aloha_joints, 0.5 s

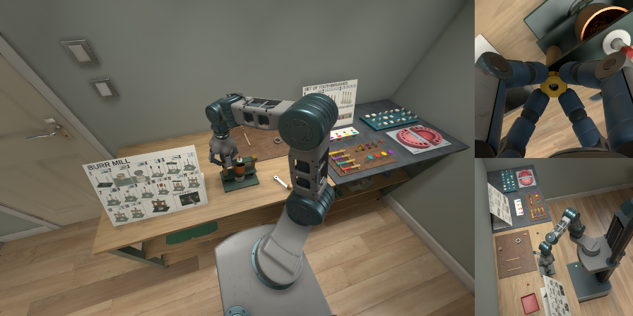R joints 51 -85 13 102 0 65 -155, 468 82 999, 0 0 -100, -99 -17 0, 22, tips 0 -21 156, 21 0 156, 0 20 157, -21 0 157. Torso joints 594. Base. Head -15 50. Camera 15 143 1562, 62 -17 -77, -26 -97 0
[0.887, -1.490, 0.233, 1.784, -0.008, 1.126, -2.703, 0.14, 0.000, -0.021, 0.156, 0.021, 0.000, 0.156, 0.000, 0.020, 0.157, -0.021, 0.000, 0.157, 0.594, 0.000, 0.000, 0.000, -0.264, 0.871]

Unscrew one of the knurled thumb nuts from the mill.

[0.886, -1.486, 0.228, 1.788, -0.008, 1.127, -2.642, 0.17, 0.000, -0.024, 0.157, 0.024, 0.000, 0.156, 0.000, 0.024, 0.157, -0.024, 0.000, 0.157, 0.594, 0.000, 0.000, 0.000, -0.265, 0.870]
